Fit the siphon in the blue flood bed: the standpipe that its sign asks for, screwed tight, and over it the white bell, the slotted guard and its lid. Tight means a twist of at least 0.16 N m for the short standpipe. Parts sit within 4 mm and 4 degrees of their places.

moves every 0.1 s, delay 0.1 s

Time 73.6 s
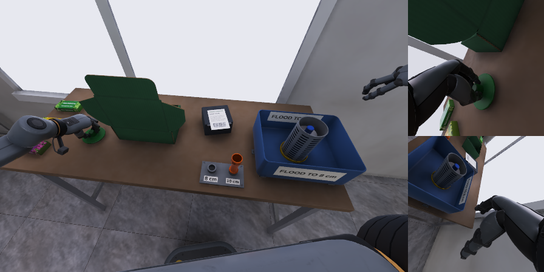C551 R646580353522594527411508544096t517487622i529603624m506607625r487540567e624529254 L380637361478593528446512417016t516466623i525433625m506434625r487460558e375560249

Lt503485495m500507497r500499499e500486504
Lr500499499e500488506
Lr500499499e500489506
Lt502486496m500506498r500499499e501489503
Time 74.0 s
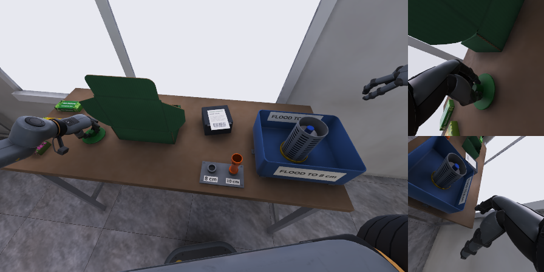C551 R646579353522594527411508544096t517487622i529603624m506607625r487540567e624528254 L380636361478593528446512417016t516466623i525433625m506434624r487458557e375553251

Lt502485495i499509497m500507497e500491505
L501501501e501492504
Lt502486496i499508498m500506498e501493503
Lt503485495m500507498e500493503
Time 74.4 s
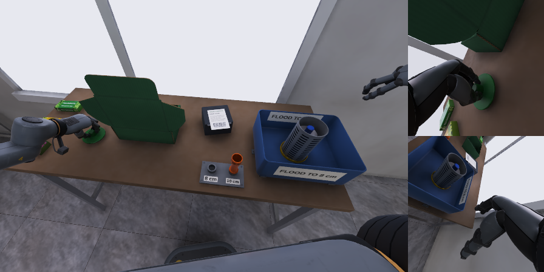C551 R646580353522594527411508544096t517487622i529603624m506607625r487540567e624529254 L380637361478593528446512417016t515467623i525434625m506434624r486457556e375550253

Lt503486496m500506498
L500500500t503485495i499509498m500507498e500495500
L498491496e499487495
L496481490500501500500e498481489
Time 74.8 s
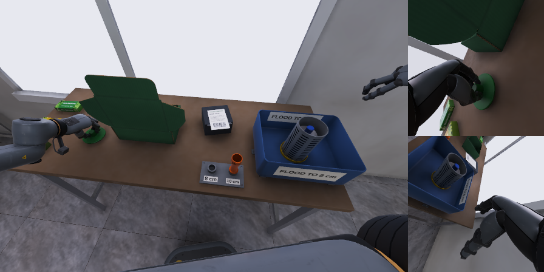C551 R646579353522594527411508544096t517487622i529603624m506607625r487540567e624528254 L380636361478594528446512417016t516467623i525433625m506434625r486457556e376546253

L499472478500503500500t502486496i499508498m500506498e497475479
L504470465499506499500t501490497i500507498m500504498e498469470
L510471454499509499500t501489497m500505498
L516473449498511499500t502487496i499508498
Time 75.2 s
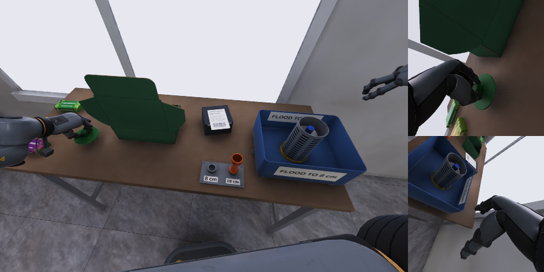C551 R646579353522594527411508544096t517487622i529603624m506607625r487540567e624528254 L381624349480594529441512420016t516467623i525433625m506434625r486457556e375534239

L526474451497513499500t502485495m500506498
L536475458497514499500t502484495i499509498
L546477470498513499500
L554478483498512499500m500507498
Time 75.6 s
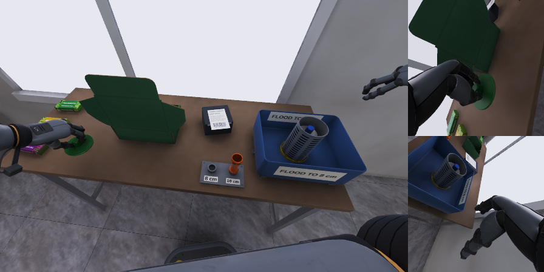C551 R646579353522594527411508544096t517487622i529603624m506607625r487540567e624529254 L397612329487595530426511434016t516466623i525433625m506434625r486457556e377529223

L559480493498511499500
L560482498498511499500
L560483500499511499500t501487496i499508498m500505498
L561482501499511499500t501489497i500507498
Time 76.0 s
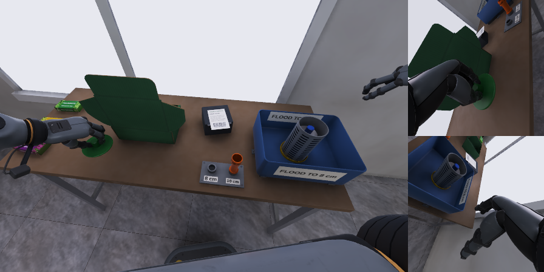C551 R646579353522594527411508544096t517487622i529603624m506607625r487540567e624528254 L419604327492595530417510445016t516466623i525433625m506434625r486457556e376528225

L561482501500510499500t501490497m500504498
L561482500500510500500
L560482500500510499500e503494535
L560482501500510499500
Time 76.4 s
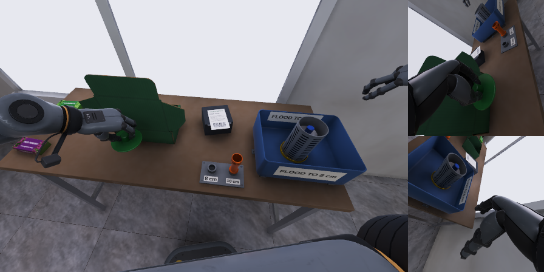C551 R646579353522594527411508544096t517487622i529603624m506607625r487540567e624529254 L446597327497595530409510459017t516467624i525434625m506434624r486457556e376527239

L561482500500510499500
L561482500500510499500
L560481500500510499500m500504499
L560482500501510499500t502488496
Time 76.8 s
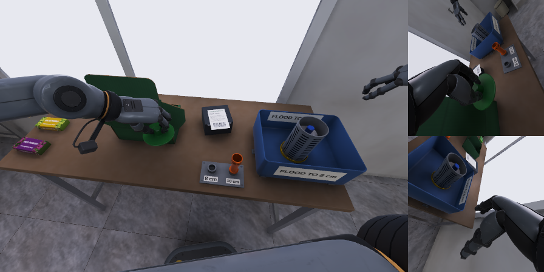C551 R646579353522594527411508544096t517487622i529603624m506607625r487540567e624528254 L473589327502595530404511473017t516467624i525434625m506434624r486457556e383522259

L561482500501510499500t502486496i500508498m500505499e529484544
L561483500501510499500t502485495m500506498e535482542
L561486501501509499500t502485495i499509497e539485540
L561488503501508499500e542490538
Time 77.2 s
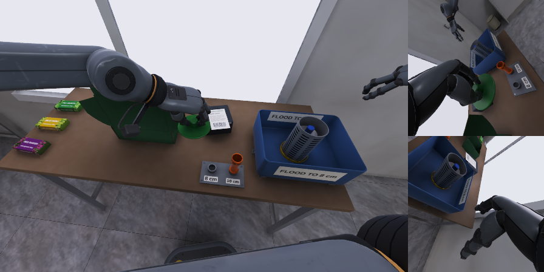C551 R646579353522594527411508544096t517487622i529603624m506607625r487540567e624528254 L503581328507595530401511489016t516467623i525433625m506434625r486457556e398515278

L561490505501508499500e546493536
L561493506501507499500e549495532
L562495507502506498500e551500529
L562497507502505498500e552505525
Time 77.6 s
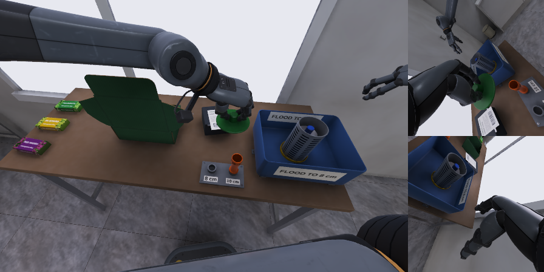C551 R646579353522594527411508544096t517487622i529603624m506607625r487540567e624528254 L527578330510595530401511499016t516467623i525433624m506434625r486457556e420513293

L562498508501505499500
L562497509501505499500
L561498509501505499500
L560498509502505499500
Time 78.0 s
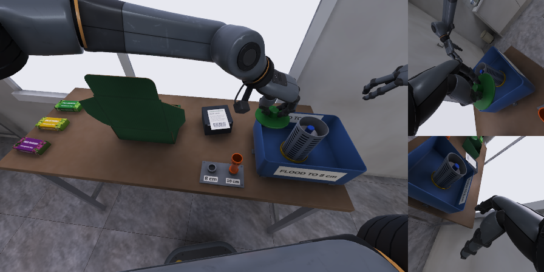C551 R646579353522594527411508544096t517487622i529603624m506607625r487540567e624528254 L555577333513594530401512507016t516466623i525433624m506434625r486457556e444518301

L557499509502505499500
L554499509501504499500
L546502508501503498500
L537505508502503498500
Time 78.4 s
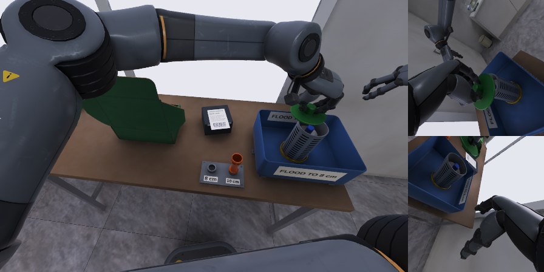C551 R646579353522594527411508544096t517487622i529603624m506607625r487540567e624528254 L580577336515594530402511514016t516466623i525433624m506434625r486457556e468527301

L524508506
L512512504
L503509504t501487496i500508498m500505498
L500504503500500500500t501490497i500507499m500504499
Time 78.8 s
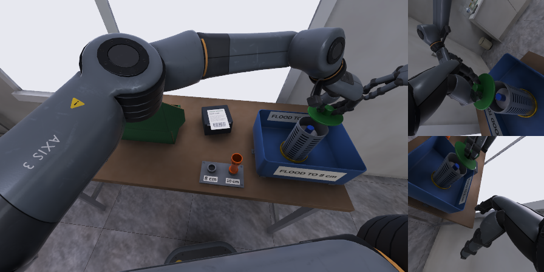C551 R646579353522594527411508544096t517487622i529603624m506607625r487540567e624529254 L589582337517593531402512517016t516466623i525433624m506434625r486457556e476533299

Le501507501
hold
hold
hold
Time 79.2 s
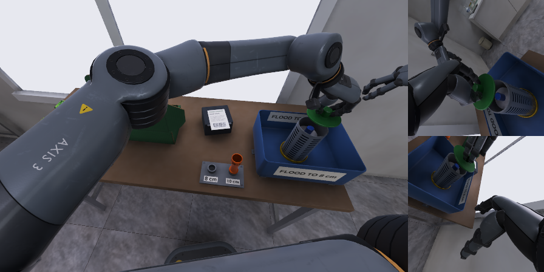C551 R646580353522594527411508544096t517487622i529603624m506607625r487540567e624529254 L590583338517594531402512517016t516467623i525433625m506434625r486457556e476536299

hold
hold
L496505499e495496501
L494511498499500499500e492498503
L493514498e491498503
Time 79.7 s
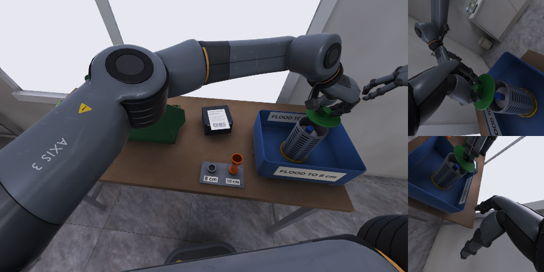C551 R646580353522594527411508544096t517487622i529603624m506607625r487540567e624529254 L588584338517594531402512517016t516467623i525433625m506434625r486457556e475535300

L494515498498500499500e495501503
L497514499e498502501
L499513499e500505501
L500511499
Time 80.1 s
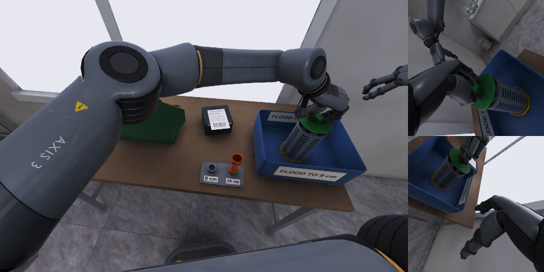C551 R646579353522594527411508544096t517487622i529603624m506607625r487540567e624528254 L587590337518594529402514516016t516467623i525433625m506434625r486457556e473535300

L500508500
L499505500
hold
Lt502488497i500508498m500506498
